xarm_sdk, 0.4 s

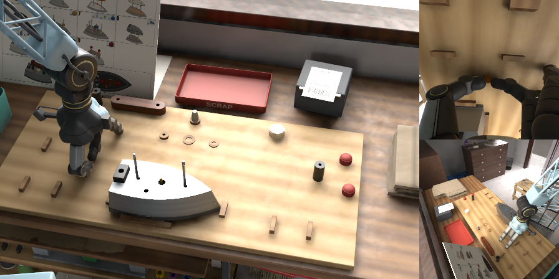R 611 -120 27, -1 0 -100, 96 -29 -1, 8, tips 0 -18 158, 30 113 167, 0 13 160, -30 113 167. Base. Camera -401 -324 1088, 71 -5 -71, -8 -100 -2
arm.set_servo_cartesian([611.4, -120.3, 26.6, -179.4, 0.3, 73.3])
arm.set_gripper_position(46)
arm.move_thumb(0.0, -18.4, 158.3)
arm.move_index(30.3, 112.6, 166.7)
arm.move_middle(0.0, 13.1, 160.3)
arm.move_ring(-30.3, 112.8, 166.5)
base.move(0.0, 0.0, 0.0)

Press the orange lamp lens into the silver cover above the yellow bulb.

arm.set_servo_cartesian([610.4, -120.9, 32.3, -179.3, 0.2, 73.3])
arm.set_gripper_position(0)
arm.move_thumb(0.0, -14.1, 156.1)
arm.move_index(30.3, 102.4, 173.2)
arm.move_middle(0.0, 6.6, 157.1)
arm.move_ring(-30.3, 102.2, 173.3)
